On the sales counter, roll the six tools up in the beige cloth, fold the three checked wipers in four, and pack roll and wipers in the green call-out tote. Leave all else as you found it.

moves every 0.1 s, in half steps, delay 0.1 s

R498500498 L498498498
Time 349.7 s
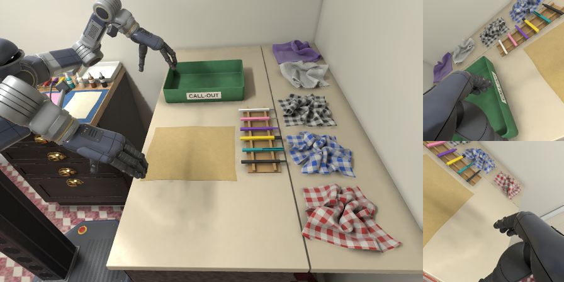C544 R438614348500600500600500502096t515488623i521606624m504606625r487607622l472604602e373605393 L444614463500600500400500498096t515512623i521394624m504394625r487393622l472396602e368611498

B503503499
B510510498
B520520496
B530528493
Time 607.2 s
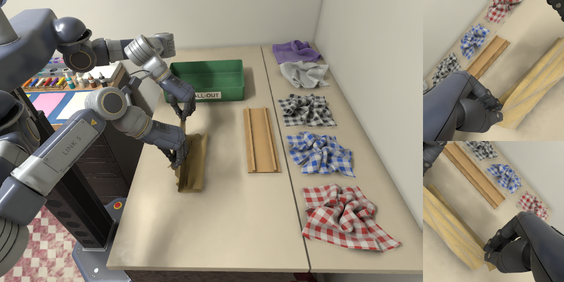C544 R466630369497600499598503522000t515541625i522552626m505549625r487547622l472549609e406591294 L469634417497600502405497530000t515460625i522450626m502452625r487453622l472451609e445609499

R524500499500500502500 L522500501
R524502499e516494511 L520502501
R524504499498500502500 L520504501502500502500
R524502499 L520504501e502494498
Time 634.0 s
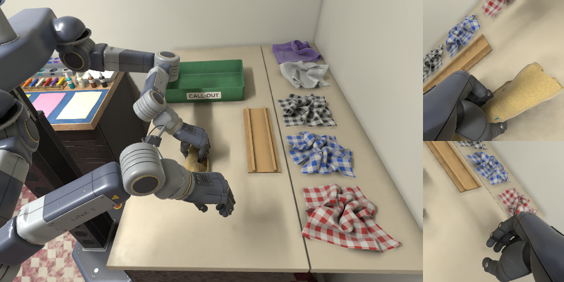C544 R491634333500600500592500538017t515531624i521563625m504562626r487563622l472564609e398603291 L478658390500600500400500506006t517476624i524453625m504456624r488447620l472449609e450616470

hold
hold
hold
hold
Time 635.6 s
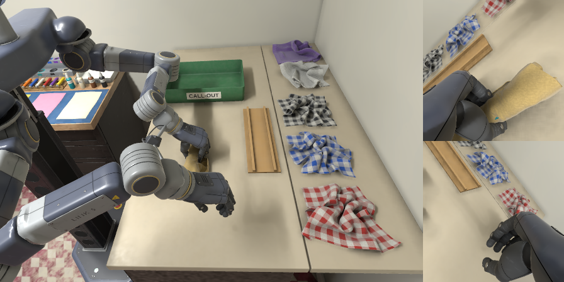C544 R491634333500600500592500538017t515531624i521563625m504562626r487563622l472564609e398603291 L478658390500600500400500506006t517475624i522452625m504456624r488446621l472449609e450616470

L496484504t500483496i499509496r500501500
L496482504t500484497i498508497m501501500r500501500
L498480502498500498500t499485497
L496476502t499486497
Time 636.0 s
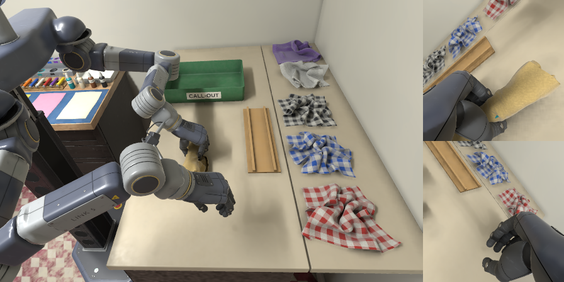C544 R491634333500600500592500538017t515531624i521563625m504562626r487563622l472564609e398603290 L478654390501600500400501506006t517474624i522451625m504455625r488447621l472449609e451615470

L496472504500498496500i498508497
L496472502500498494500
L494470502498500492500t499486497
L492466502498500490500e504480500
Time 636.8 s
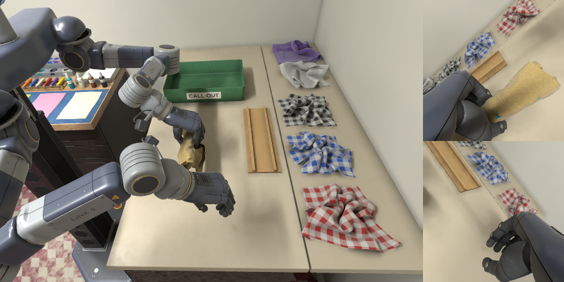C544 R491634333500600500592500538017t515531624i521563625m504562626r487563622l472564609e398603291 L477642391511599499401511505007t516475625i521451625m505455625r488447621l472450610e452609470

L496482502500500496500
L498488502
L498492502t500486497l501502499
hold
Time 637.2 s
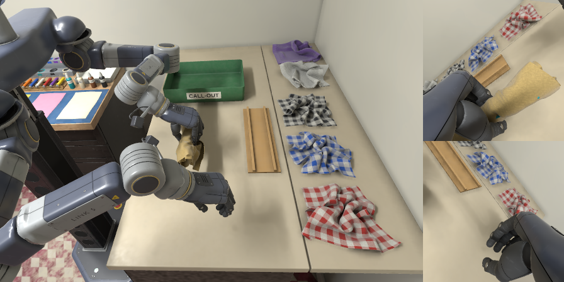C544 R491634333500600500592500538017t515531624i521563625m504562626r487563622l472564609e398603291 L476638390514599499401514505007t516475625i521451625m505455625r488447621l472450610e452608469

hold
Ll501501500
hold
hold
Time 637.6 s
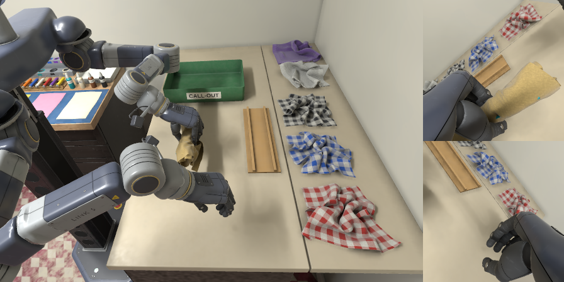C544 R491634333500600500592500538017t515531624i521563625m504562626r487563622l472564609e398603291 L476638390514599499401514505008t516475625i521451625m505455625r488447621l472450610e452608469

hold
hold
hold
hold
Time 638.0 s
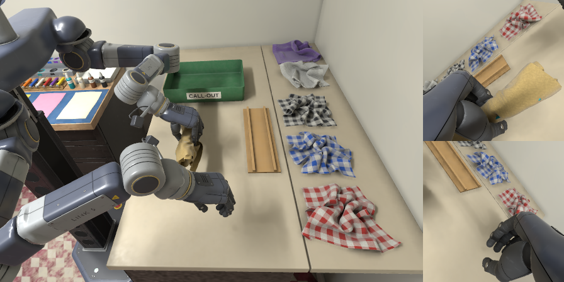C544 R491634333500600500592500538017t515531624i521563625m504562626r487563622l472564609e398603291 L476638390514599499401514505008t517476625i521451625m505456625r488447621l472450610e452608469

hold
hold
hold
hold
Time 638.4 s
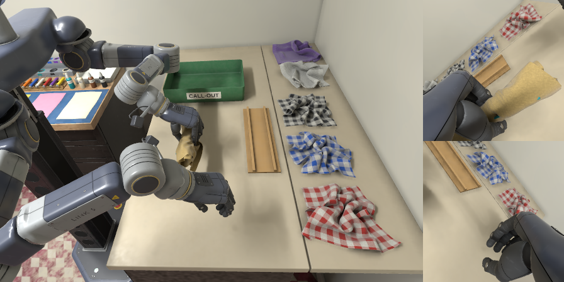C544 R491634333500600500592500538017t515531624i521563625m504562626r487563622l472564609e398603291 L476638390514599499401514505006t517475625i521451625m505456625r488447621l472450610e452608469

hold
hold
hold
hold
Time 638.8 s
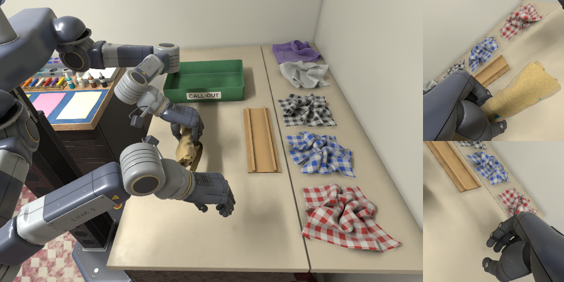C544 R491634333500600500592500538017t515531624i521563625m504562626r487563622l472564609e398603291 L476638390514599499401514505006t517474624i521451625m505456625r488447621l472450610e452608469

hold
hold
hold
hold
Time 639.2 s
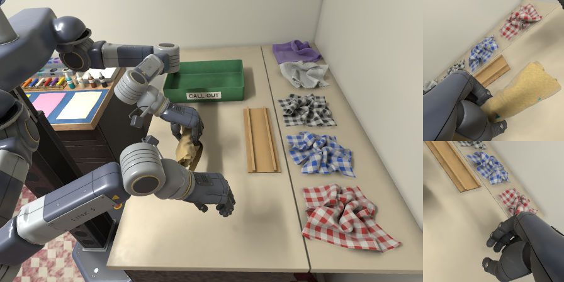C544 R491634333500600500592500538017t515531624i521563625m504562626r487563622l472564609e398603291 L476638390514599499401514505006t517475624i521451625m505456625r488447621l472450610e452608469

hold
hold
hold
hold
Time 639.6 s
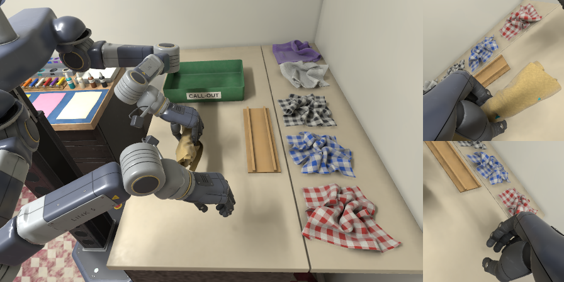C544 R491634333500600500592500538017t515531624i521563625m504562626r487563622l472564609e398603291 L476638390514599499401514505006t517475624i521451625m505456625r488447621l472450610e452608469

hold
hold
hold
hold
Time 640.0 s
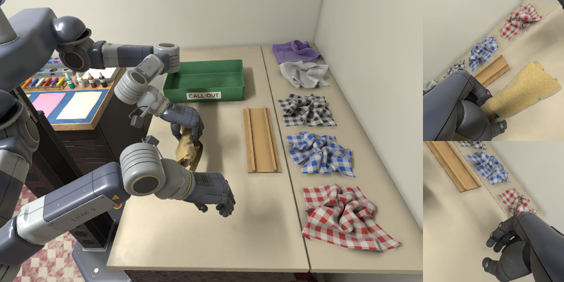C544 R491634333500600500592500538017t515531624i521563625m504562626r487563622l472564609e398603291 L476638390514599499401514505006t517474624i521451625m505456625r488447621l472450610e452608469

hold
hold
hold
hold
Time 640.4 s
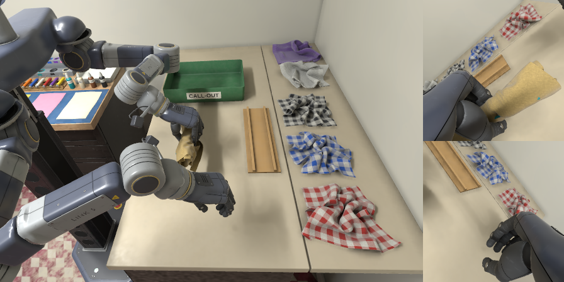C544 R491634333500600500592500538017t515531624i521563625m504562626r487563622l472564609e398603291 L476638390514599499401514505006t517474624i521451625m505456625r488447621l472450610e452608469

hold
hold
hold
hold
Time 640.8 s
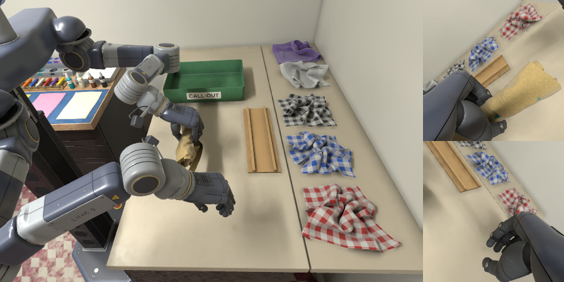C544 R491634333500600500592500538017t515531624i521563625m504562626r487563622l472564609e398603291 L476638390514599499401514505006t517474624i521451625m505456625r488447621l472450610e452608469

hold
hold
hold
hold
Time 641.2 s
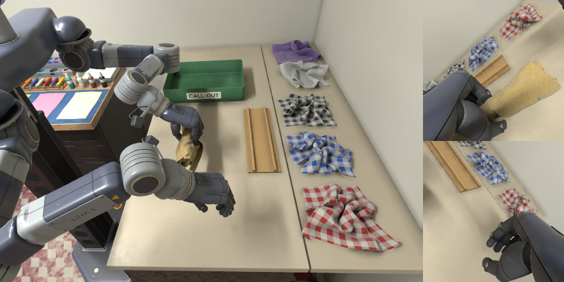C544 R491634333500600500592500538017t515531624i521563625m504562626r487563622l472564609e398603291 L476638390514599499401514505006t516474624i521451625m505456624r488447621l472450610e452608469

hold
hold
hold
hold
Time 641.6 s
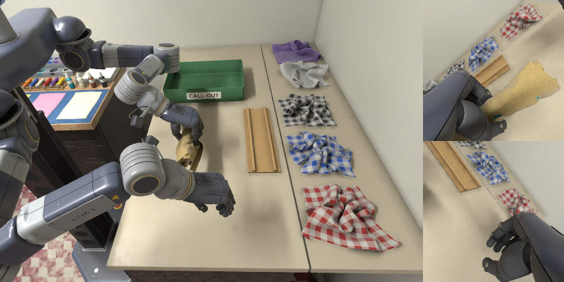C544 R491634333500600500592500538017t515531624i521563625m504562626r487563622l472564609e398603291 L476638390514599499401514505006t516474624i521451625m505456624r488447621l472450610e452608469

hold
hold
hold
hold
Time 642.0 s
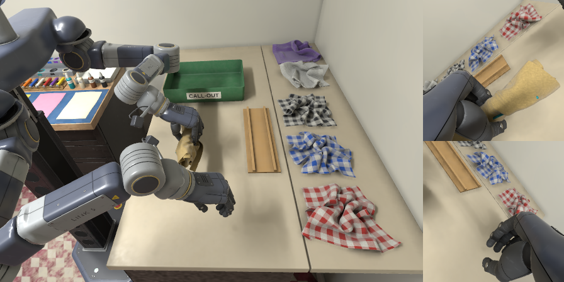C544 R491634333500600500592500538017t515531624i521563625m504562626r487563622l472564609e398603291 L476638390514599499401514505006t516474624i521451625m505456625r488447621l472450610e452608469

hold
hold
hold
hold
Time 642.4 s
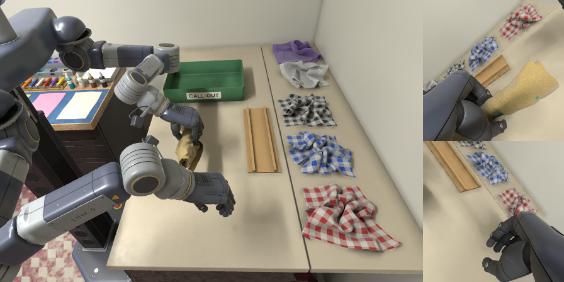C544 R491634333500600500592500538017t515531624i521563625m504562626r487563622l472564609e398603291 L476638390514599499401514505006t516474624i521451625m505456625r488447621l472450610e452608469

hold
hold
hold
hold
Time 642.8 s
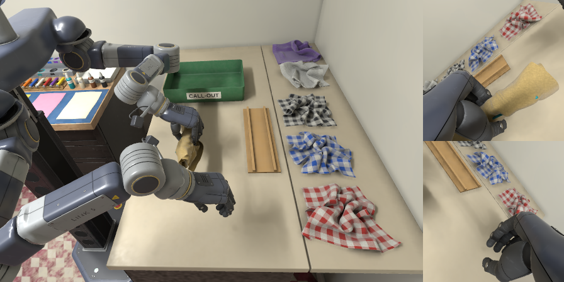C544 R491634333500600500592500538017t515531624i521563625m504562626r487563622l472564609e398603291 L476638390514599499401514505006t516474624i521451625m505456625r488447621l472450610e452608469

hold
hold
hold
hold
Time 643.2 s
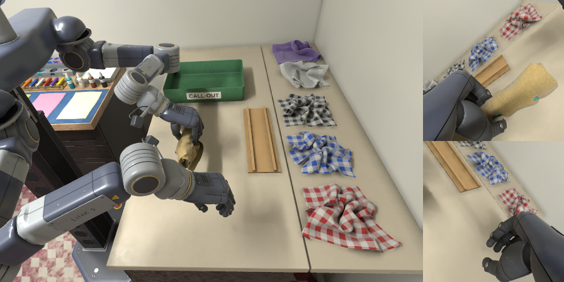C544 R491634333500600500592500538017t515531624i521563625m504562626r487563622l472564609e398603291 L476638390514599499401514505006t516474624i521451625m505456624r488447621l472450610e452608469

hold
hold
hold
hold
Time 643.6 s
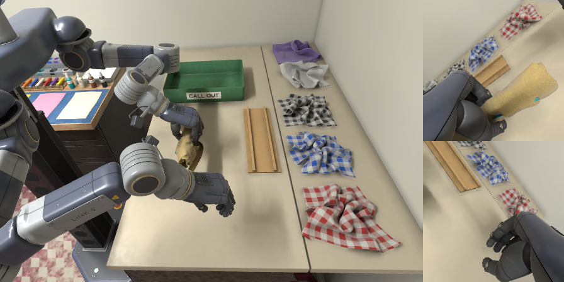C544 R491634333500600500592500538017t515531624i521563625m504562626r487563622l472564609e398603291 L476638390514599499401514505005t516474624i521451625m505456624r488447621l472450610e452608469

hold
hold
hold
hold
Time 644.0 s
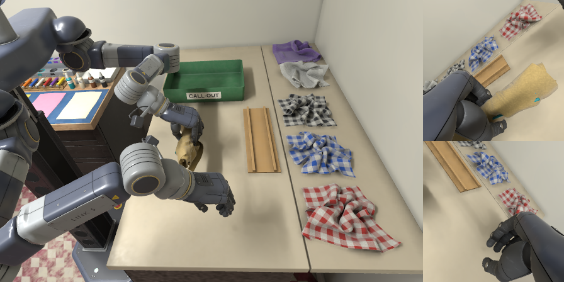C544 R491634333500600500592500538017t515531624i521563625m504562626r487563622l472564609e398603291 L476638390514599499401514505006t516474624i521451625m505456624r488447621l472450610e452608469

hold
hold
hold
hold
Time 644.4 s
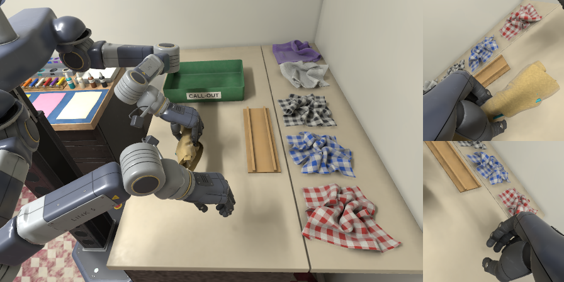C544 R491634333500600500592500538017t515531624i521563625m504562626r487563622l472564609e398603291 L476638390514599499401514505005t516474624i521451625m505456624r488447621l472450610e452608469

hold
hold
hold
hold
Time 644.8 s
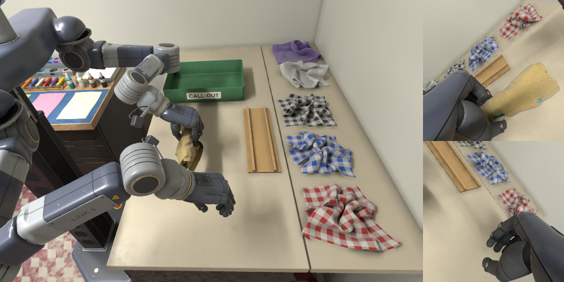C544 R491634333500600500592500538017t515531624i521563625m504562626r487563622l472564609e398603291 L476638390514599499401514505005t516474624i521451625m505456624r488447621l472450610e452608469

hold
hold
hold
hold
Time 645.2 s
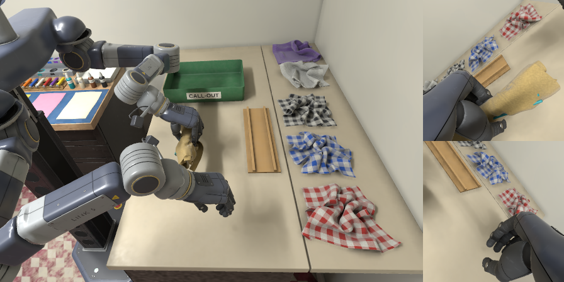C544 R491634333500600500592500538017t515531624i521563625m504562626r487563622l472564609e398603291 L476638390514599499401514505005t516473624i521451625m505456624r488447621l472450610e452608469

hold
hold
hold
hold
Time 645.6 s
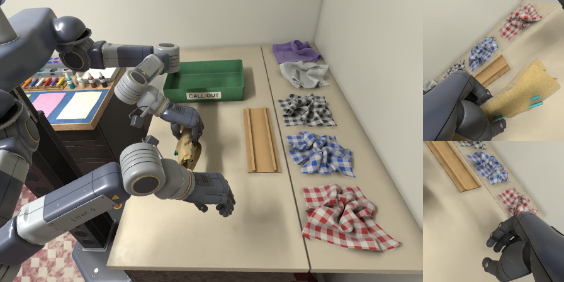C544 R491634333500600500592500538017t515531624i521563625m504562626r487563622l472564609e398603291 L476638390514599499401514505004t516473624i521451625m505456624r488447621l472450610e452608469

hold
L498500502500500502500
L498502502500500508500
L498506502499500516500
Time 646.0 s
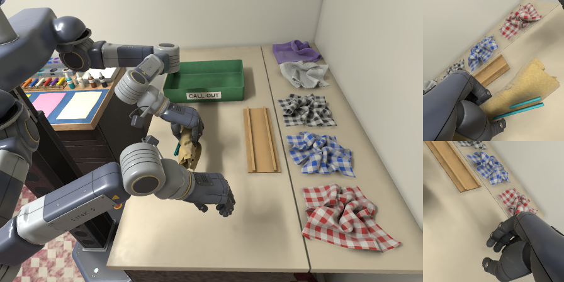C544 R491634333500600500592500538017t515531624i521563625m504562626r487563622l472564609e398603291 L476639390512599499401512505004t516472624i521451625m505456624r488447621l472450610e452608469

L498510502501502522500t500489498
L500512502503502528500e500500496
L500514502503500532500
L498512502501500530500
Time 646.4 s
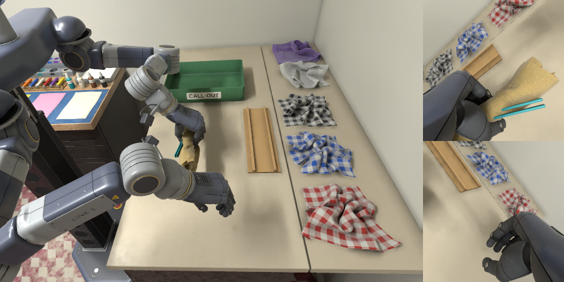C544 R491634333500600500592500538017t515531624i521563625m504562626r487563622l472564609e398603291 L476641390493600500400493506003t516472624i521451625m505456624r488447621l472450610e452609469

L498516502501500528500
L500518502501500524500
L500518502501500518500
L500520502500500510500
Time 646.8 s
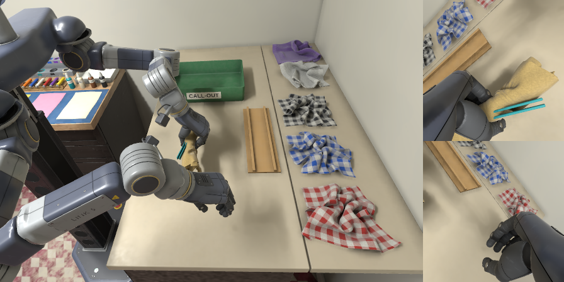C544 R491634333500600500592500538017t515531624i521563625m504562626r487563622l472564609e398603290 L475645390473596501404473506004t516472624i521451625m505456624r488447621l472450610e452611467

L500520502500500506500
L502520502500500506500
L504518502500500504500
L506516502
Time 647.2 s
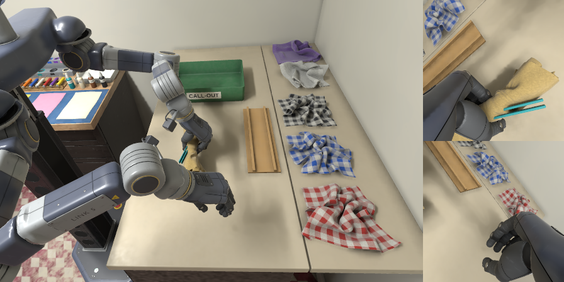C544 R491634333500600500592500538017t515531624i521563625m504562626r487563622l472564609e398603290 L476650390467595501406467506003t516472624i521451625m505456624r488447621l472450610e451614466

L510512502500500500500
L514510503
L516508501500500498500e502492498
L518508501500500496500e502494498
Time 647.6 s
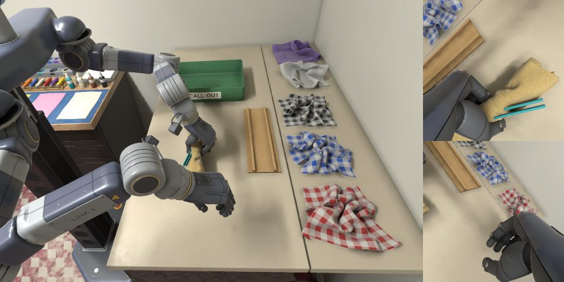C544 R491634333500600500592500538017t515531624i521563625m504562626r487563622l472564609e398603290 L479653390467594502406467506003t516472624i521452625m505456624r488447621l472450610e451615466

L518506501500500496500
L518506501498500494500
L518502503498500492500
L518502503498500488500
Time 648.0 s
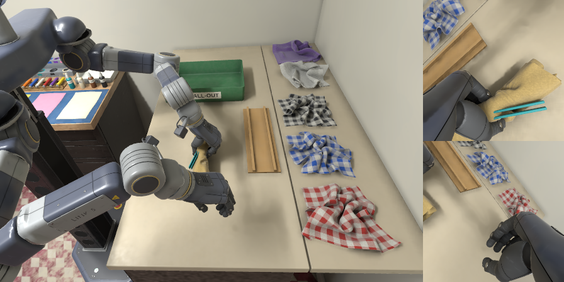C544 R491634333500600500592500538017t515531624i521563625m504562626r487563622l472564609e398603290 L483655390471596502405471506002t515472624i521452625m505456624r488447621l473450610e451614466

L518500501499500486500
L516500501499500486500
L516500501499500486500
L516500501499500486500
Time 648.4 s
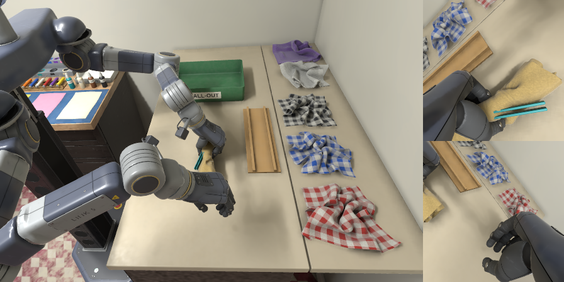C544 R491634333500600500592500538017t515531624i521563625m504562626r487563622l472564609e398603290 L488656390481598501402481506002t515471624i521452625m505456624r488447621l473451610e451614466

L518500501499500484500
L518500503499500482500
L516498503499500482500
L516498503499500480500e500498508
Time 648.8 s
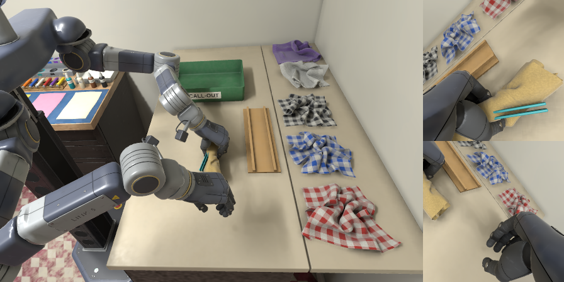C544 R491634333500600500592500538017t515531624i521563625m504562626r487563622l472564609e398603290 L493656390493600500400493506002t515471624i521452625m505456624r488447621l473451610e451615467

L516496501497500476500e500498510
L516496501497500474500e500500506
L516496501499500476500
L516494501499500476500
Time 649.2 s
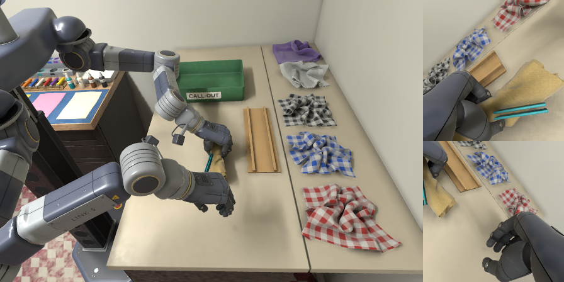C544 R491634333500600500592500538017t515531624i521563625m504562626r487563622l472564609e398603290 L498656389511599499401511506002t515471624i521452625m505456624r488447621l473451610e451615469

L516494503497500474500
L514496503497500474500
L514496503499498476500
L512494500499500478500
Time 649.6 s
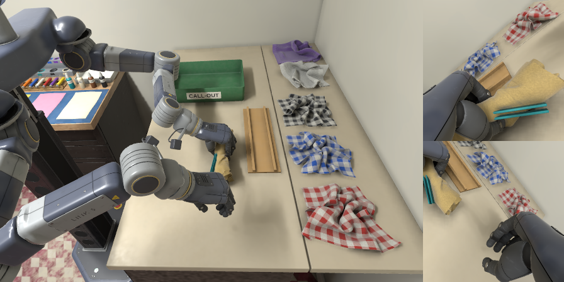C544 R491634333500600500592500538017t515531624i521563625m504562626r487563622l472564609e398603290 L503655389532595498405532506002t515472624i521452625m505456624r488447621l473450610e450617471

L510494500499500480500
L508496502499500486500
L504498502498500492500
hold
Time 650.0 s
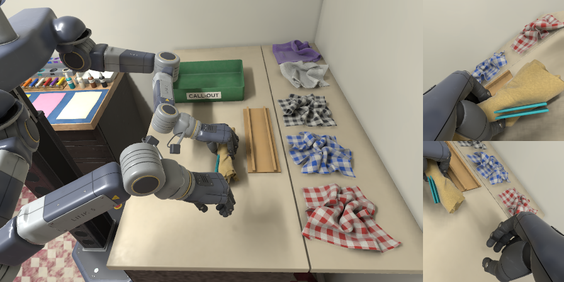C544 R491634333500600500592500538017t515531624i521563625m504562626r487563622l472564609e398603290 L506654389542591497409542506002t515472624i521452625m505456624r488447621l473450610e450618471

L498498502
hold
hold
hold
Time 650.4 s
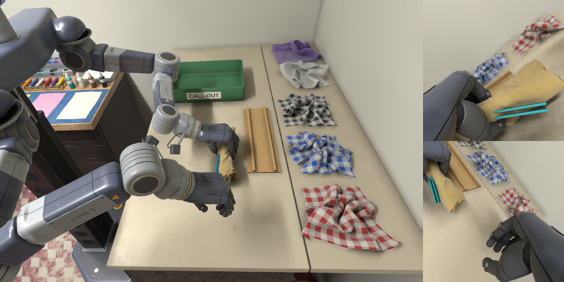C544 R491634333500600500592500538017t515531624i521563625m504562626r487563622l472564609e398603290 L506654389542591497410542505002t515472624i521452625m505456624r488447621l473450610e450618471

hold
hold
hold
Lt500493498i500502499m499496501r500497501l499498501
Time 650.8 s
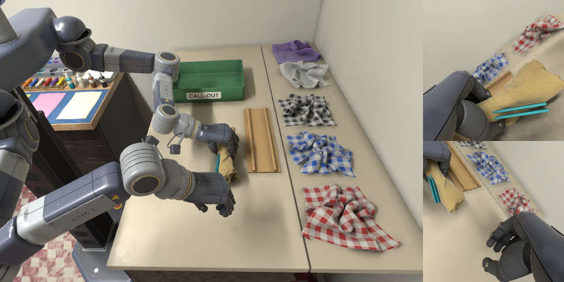C544 R491634333500600500592500538017t515531624i521563625m504562626r487563622l472564609e398603290 L506654389542591497410542505002t515472624i521452625m505456624r488447621l473450610e450618471

L498500502500500504500t500506500i501484503m499484502r500489502l496485503e502494498
L500500502502500508500t500520501i501468503m499458504r500471502l497467501e504488494
L500498502502500510500t500524501i500460501m500459501r500468500l500465499
L498498500500500510500t500522500i499469498
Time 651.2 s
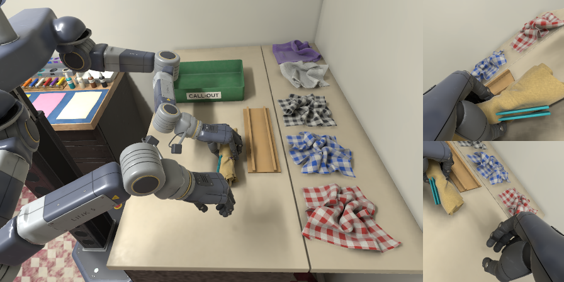C544 R491634333500600500592500538017t515531624i521563625m504562626r487563622l472564609e398603290 L506654389539592498408539506036t515483625i522433629m503430628r487429624l469428613e450617471

L498500502500500510500t500512499i499483497m500488497r500487498l501488497
L498502502502500512500t500505499i500494498l502493498
L498502502502500512500t500503499m500498499
L498502502502500512500
